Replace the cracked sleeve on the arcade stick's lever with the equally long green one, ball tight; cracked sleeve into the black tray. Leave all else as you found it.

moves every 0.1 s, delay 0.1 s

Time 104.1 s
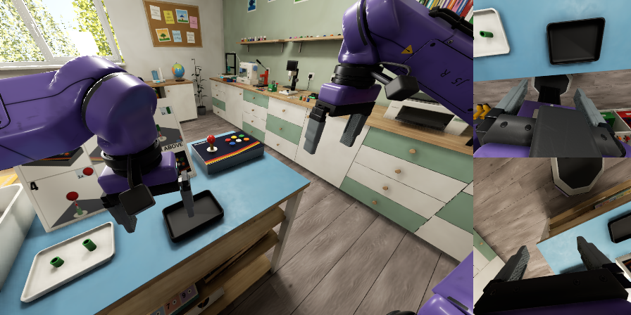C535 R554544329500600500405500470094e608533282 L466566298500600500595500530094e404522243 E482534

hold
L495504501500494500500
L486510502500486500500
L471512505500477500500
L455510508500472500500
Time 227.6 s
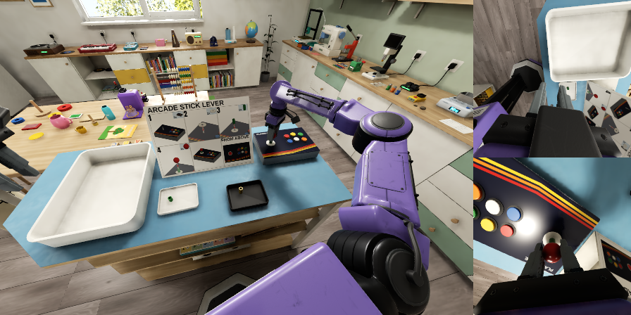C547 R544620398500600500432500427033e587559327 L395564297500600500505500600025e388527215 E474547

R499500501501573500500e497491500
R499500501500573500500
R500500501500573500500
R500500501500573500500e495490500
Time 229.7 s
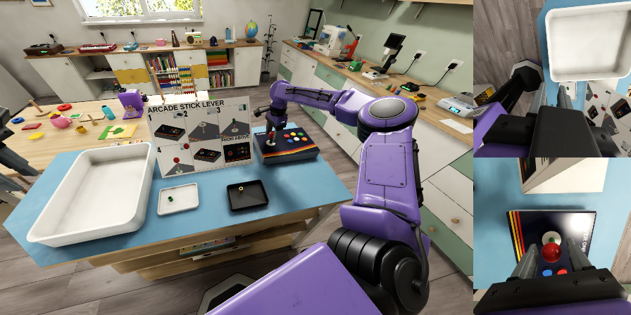C547 R544620398500600500463500593056e583549326 L395564297500600500505500600025e388527215 E474547

R501472499
R502456497e503487493
R504446492e508484489
R511447479e520484482
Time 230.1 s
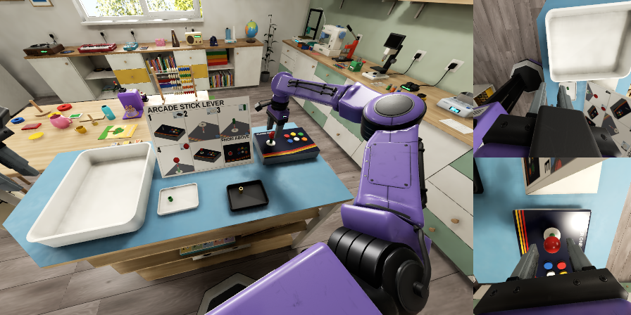C547 R544611398500600500463500593056e584547324 L395564297500600500505500600025e388527215 E474547

R518455467e532487475
R524467459e541495470
R525477457e542502470
R522485461e537507474
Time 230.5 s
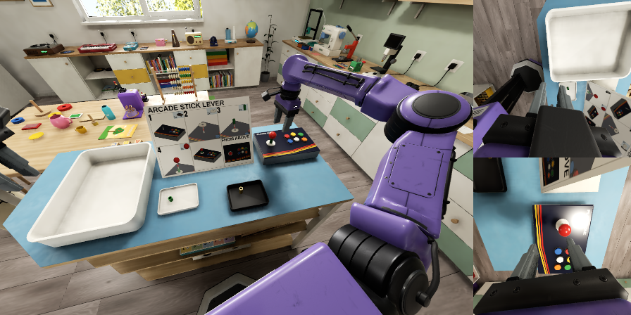C547 R550598388499600501463499593056e592543318 L395564297500600500505500600025e388527215 E474547

R517490469e528509480
R510495480
hold
hold
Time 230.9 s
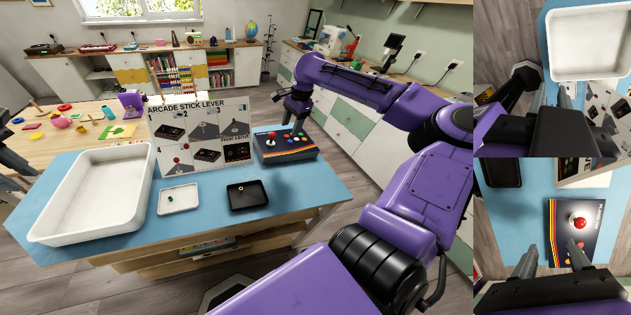C547 R555594379499600501463499593056e603545310 L395564297500600500505500600025e388527215 E474547

hold
hold
hold
hold
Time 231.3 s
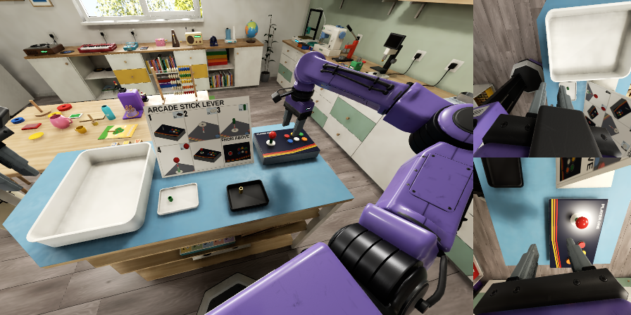C547 R555594378500600500463500593056e603545310 L395564297500600500505500600025e388527215 E474547

hold
hold
hold
hold
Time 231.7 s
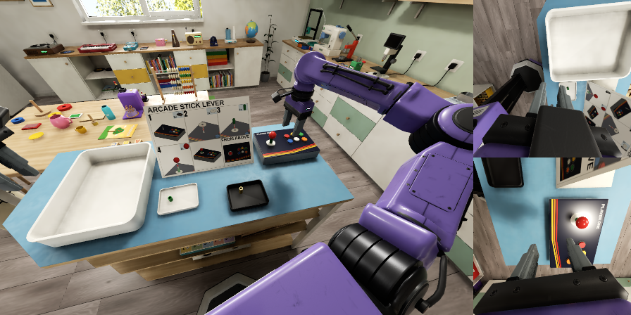C547 R555594378500600500463500593056e603545310 L395564297500600500505500600025e388527215 E474547

done
